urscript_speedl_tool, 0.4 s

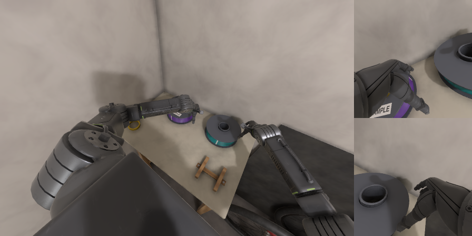R 352 566 390, -21 94 25, 61 -7 79, 60, tips 13 -11 103, 13 88 104, 5 37 63, -8 34 56, -18 33 50. L 111 574 500, 18 98 -7, -37 1 -93, 81, tips 13 10 103, 20 -87 105, 5 -89 105, -8 -34 56, -18 -33 50. Base. Camera 670, 0 76 65, 100 0 0

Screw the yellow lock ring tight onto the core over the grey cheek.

speedl(in_tool([0.030, -0.030, -0.015, -0.22, 0.34, 0.35]), a=5) # right
rq_move(63) # right
set_thumb([0.000, 0.000, 0.000]) # right
set_index([-0.001, 0.003, 0.002]) # right
set_middle([0.000, 0.000, 0.000]) # right
set_ring([0.000, 0.000, 0.000]) # right
set_little([0.000, 0.000, 0.000]) # right
speedl(in_tool([-0.219, 0.081, -0.040, 0.03, -0.12, -0.32]), a=5) # left
rq_move(0) # left
set_thumb([0.000, 0.000, 0.000]) # left
set_index([0.000, 0.000, 0.000]) # left
set_middle([0.000, 0.000, 0.000]) # left
set_ring([0.000, 0.000, 0.000]) # left
set_little([0.000, 0.000, 0.000]) # left
set_base([0.000, 0.000, 0.000])
